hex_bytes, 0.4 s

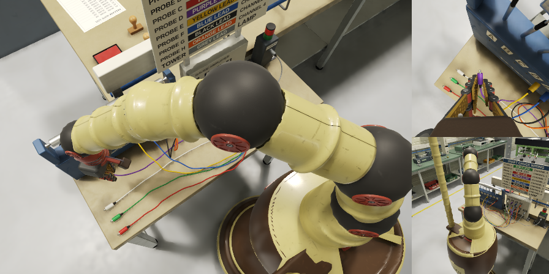R -282 851 247, -7 100 1, 20 0 98, 12. Camera 986, 2 92 40, 100 -2 0

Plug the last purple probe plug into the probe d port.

6F99697877C57F4B88FF6
